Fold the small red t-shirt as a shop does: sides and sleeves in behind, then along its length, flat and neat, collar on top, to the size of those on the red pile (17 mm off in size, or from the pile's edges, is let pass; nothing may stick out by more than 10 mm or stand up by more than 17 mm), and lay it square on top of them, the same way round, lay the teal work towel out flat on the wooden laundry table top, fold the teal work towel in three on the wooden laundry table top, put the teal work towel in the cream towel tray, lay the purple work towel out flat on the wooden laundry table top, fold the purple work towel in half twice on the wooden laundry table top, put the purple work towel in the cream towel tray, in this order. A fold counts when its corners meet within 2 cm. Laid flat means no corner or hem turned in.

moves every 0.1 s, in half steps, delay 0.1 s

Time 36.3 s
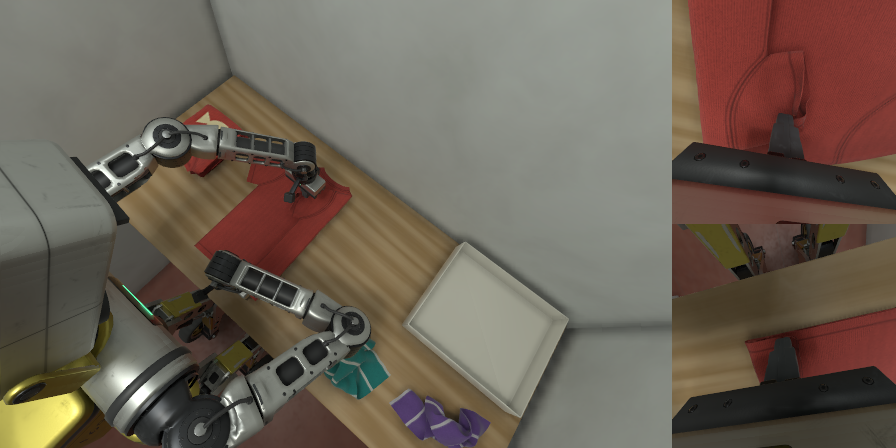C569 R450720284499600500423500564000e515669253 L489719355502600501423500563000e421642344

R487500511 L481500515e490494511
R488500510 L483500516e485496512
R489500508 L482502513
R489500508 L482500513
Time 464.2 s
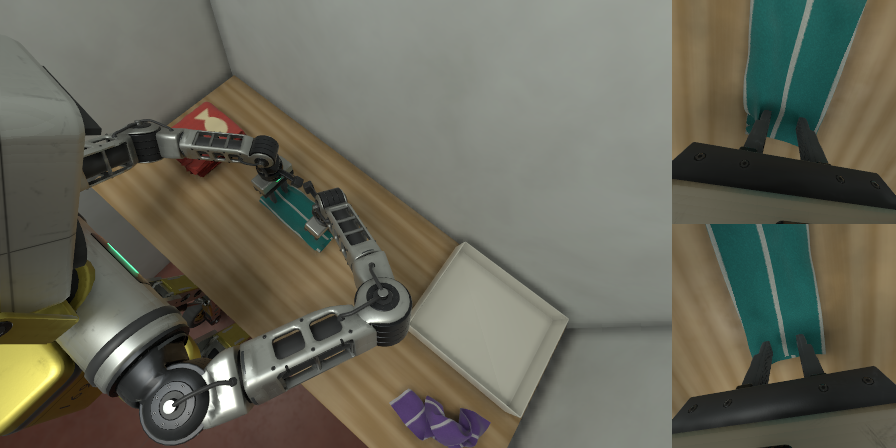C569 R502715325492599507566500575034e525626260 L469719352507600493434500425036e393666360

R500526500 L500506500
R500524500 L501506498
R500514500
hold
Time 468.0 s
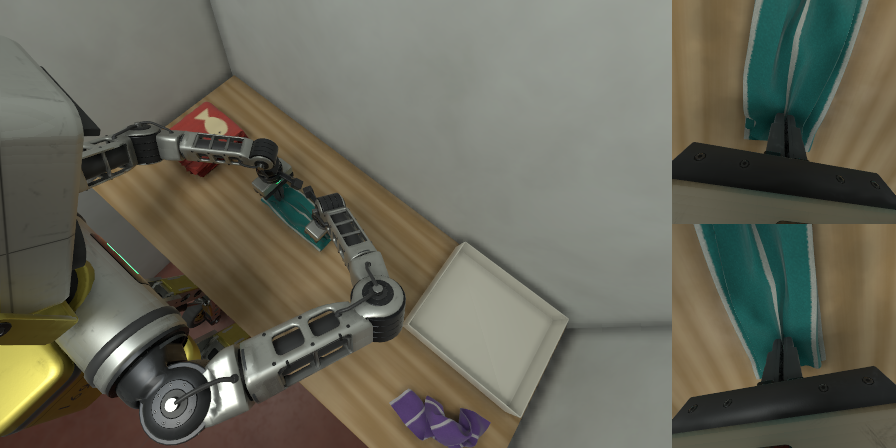C569 R502721325492599507566500575002e524630262 L469721352509599493434500425002e393667359

hold
hold
R501508498500500500505 L499508502501500503505
hold
hold
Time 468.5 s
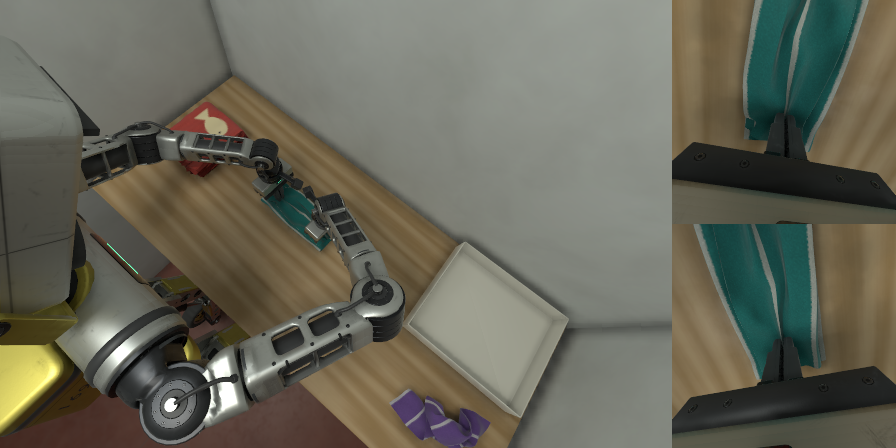C569 R502721325493599507566500575002e524630262 L469721352508599493434500425002e393667359

hold
hold
R502502501 L502502501500500500500
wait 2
R500502500 L500502500
R500500500 L500500500
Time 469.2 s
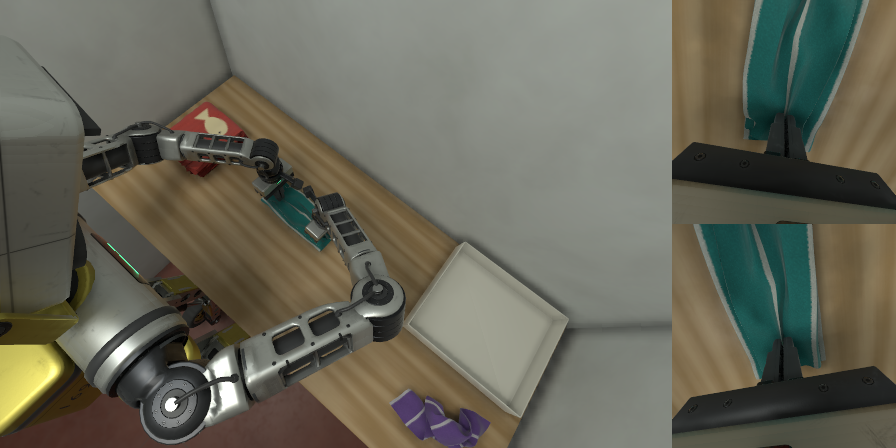C569 R502721325493599507566500575002e524630262 L469721352508599493434500425002e393667359

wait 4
R500504500500500500510 L500504500500500500510
R499508497500500500506 L498508499500500500507
R499508497 L497508501
L497508501499500502497
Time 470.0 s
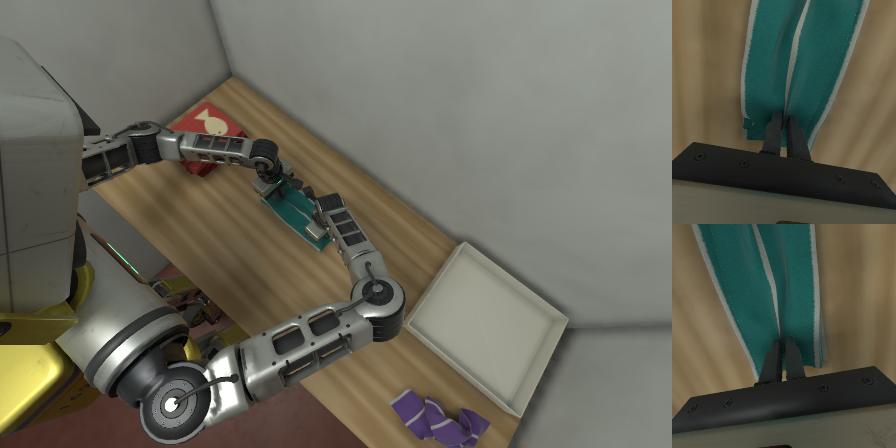C569 R502721325493599507566500575007e524630262 L469721352508599493434501425009e393667359

hold
L499508502500500500506
R499508497
hold
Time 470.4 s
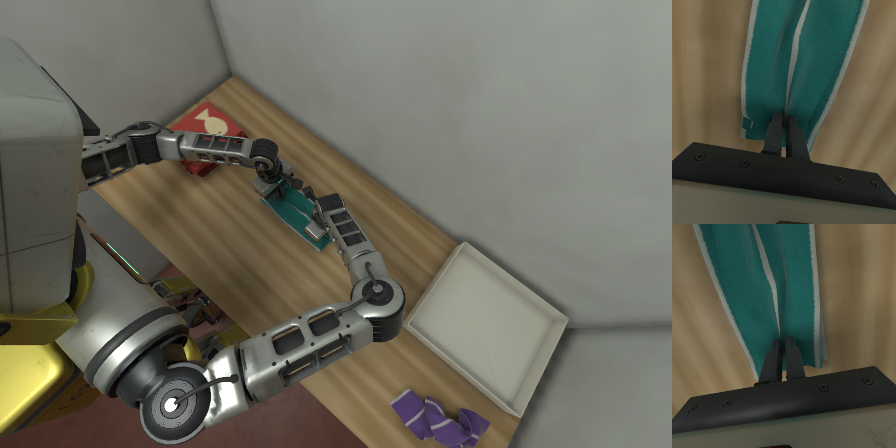C569 R502721325493599507566499575007e524630262 L469721352509599493434501425007e393667359

R499508497499498502504 L498508499499498502505
hold
hold
hold
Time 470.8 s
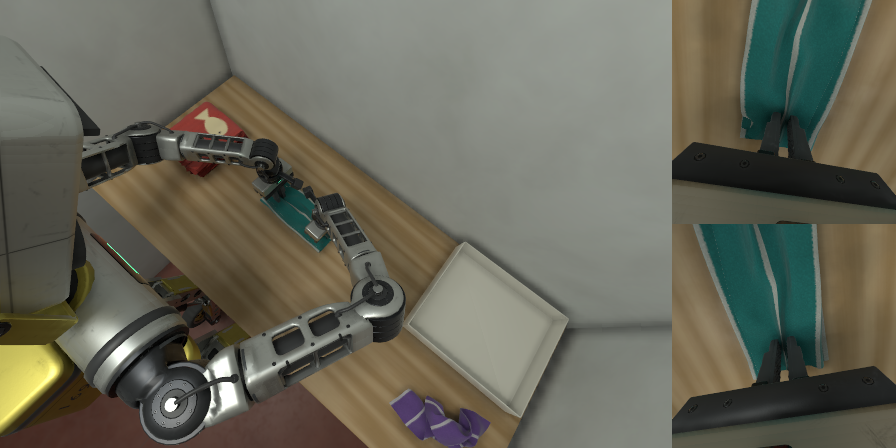C569 R502721325492599507565500576011e524630262 L469721352508599493434500425012e393667359

R501508498500500500508 L498508499500500500508
hold
hold
L496508498499500502500
R499508497497500501508 L496508498499500502509
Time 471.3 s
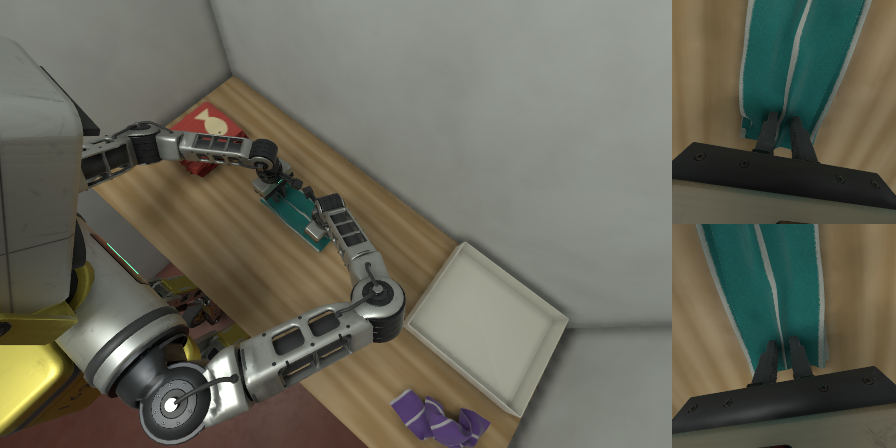C569 R502721325492599507565500576018e524630262 L469721352509599493434501425019e393667359

hold
hold
hold
R501508498500500500508 L498508499499500502508
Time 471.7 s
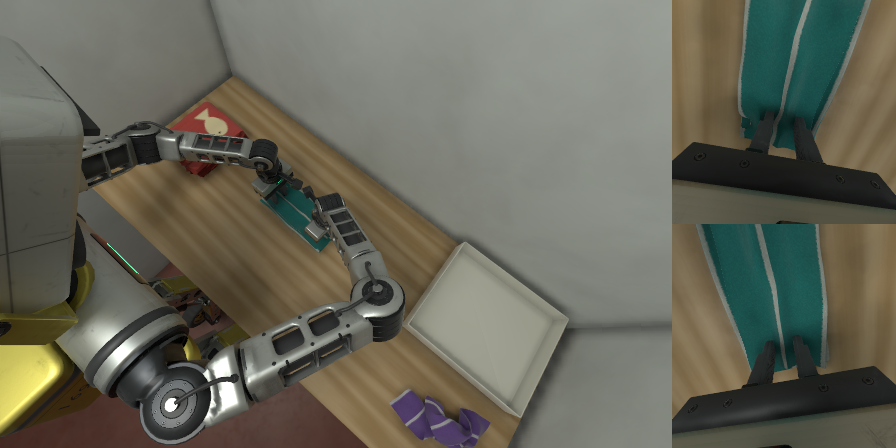C569 R502721325492599507565500576026e524630262 L469721352508599493434501425028e393667359

hold
hold
hold
R501508498500500500504 L498508499500500500505
hold
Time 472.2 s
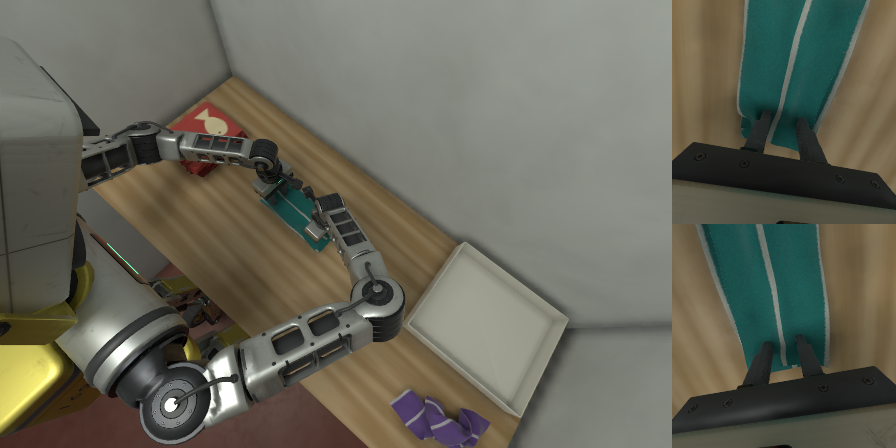C569 R502721325492599507565500576033e524630262 L469721352508599493434500425035e393667359

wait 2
R501506498 L498506499
R501502498 L498502499
R499496497 L496496498
R497486496 L495488497
R496478495 L496478495
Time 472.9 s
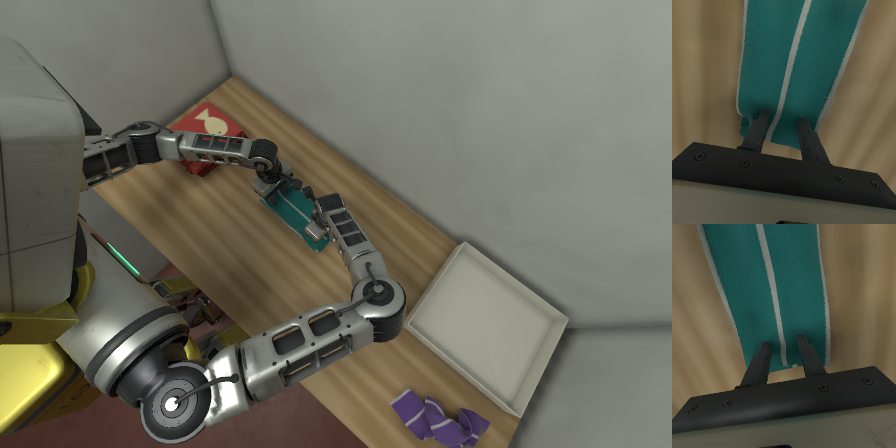C569 R502721325492599507565500576037e524630262 L469721351508599493434500425040e392667359

R493474492 L493472492
R490476485 L489474487
R486478484 L486478484
R488486485 L490486485
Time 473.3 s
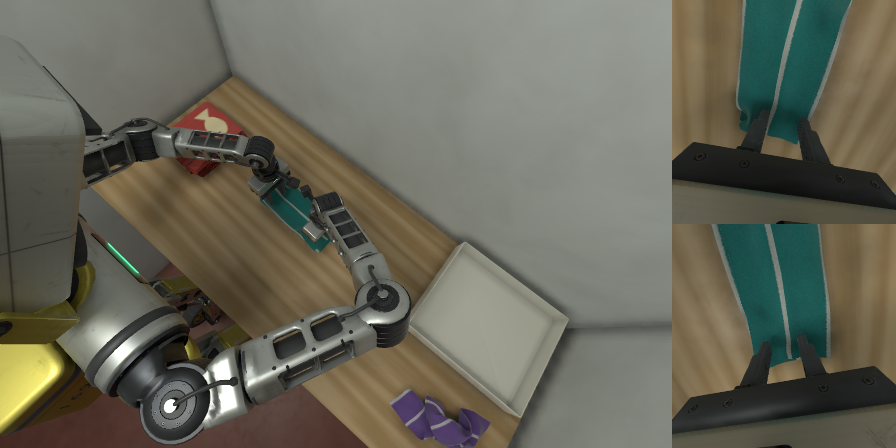C569 R500715323493599507565500576037e525626259 L467716350508599493434500425040e391666361

hold
L498500499
hold
hold
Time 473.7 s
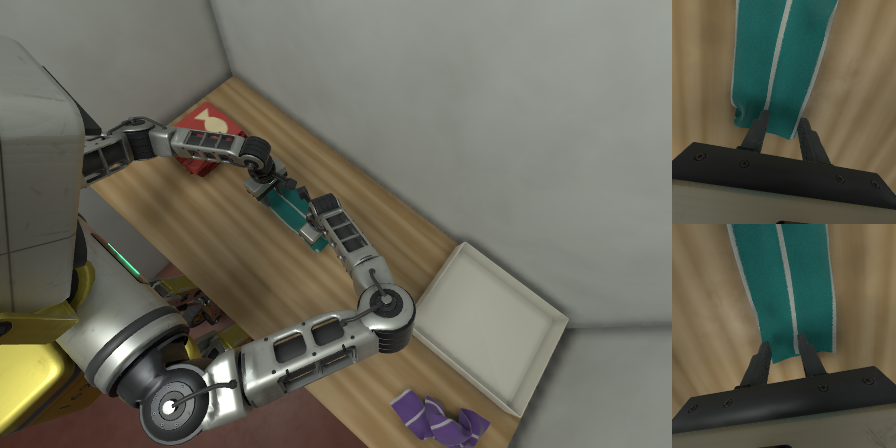C569 R498714321493599507565500576037e526625258 L466714348508599493434500425040e390666361

R496500495 L497502496500500500497
R491500491499502502497 L493502492500500500496
R489502487 L489502490
R488504485 L490502488
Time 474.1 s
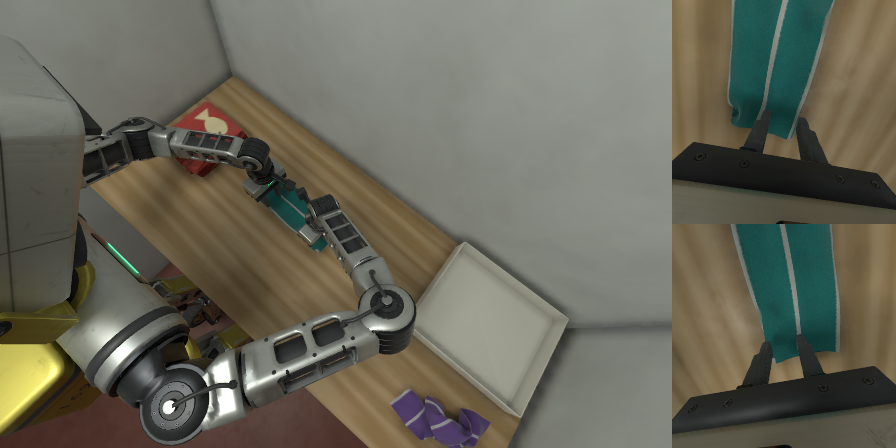C569 R497714320492599507566500575034e526625257 L465714347508599493434500425036e389666361

R488506485 L490506488499500502500
R489506487 L492506489
R491508491 L495508493
R496510495 L496508495500500500497
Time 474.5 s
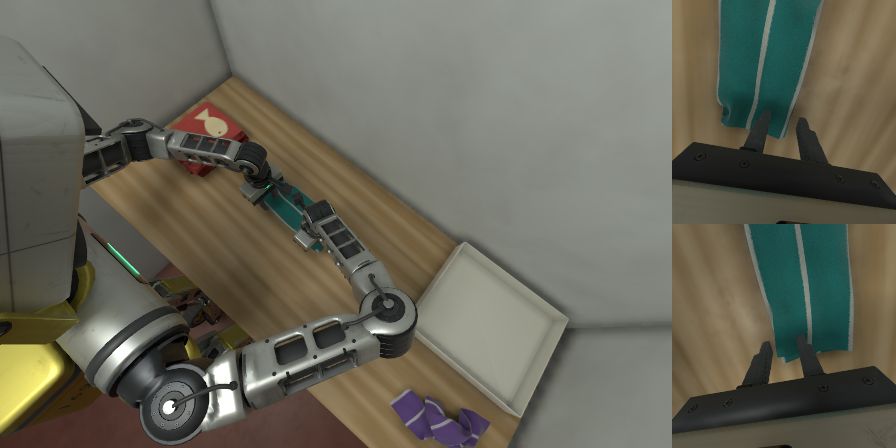C569 R495715317492599506566501575034e526625256 L463715344508599493434500425036e388667361

R496512498 L497512496
R498514499 L499514497
R499514497 L498516499
R498514499 L498516499
